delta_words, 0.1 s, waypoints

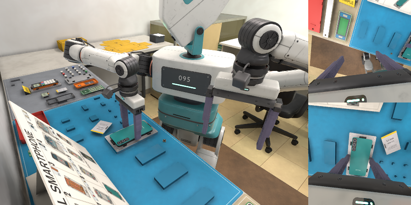R -86 481 587, 0 100 1, -60 0 80, 80. L 208 343 395, 0 100 0, -90 0 43, 128. Base. Camera 514, 0 52 86, 100 0 0

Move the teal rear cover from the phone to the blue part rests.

R right 0 ccw 1 close 15 B500500500
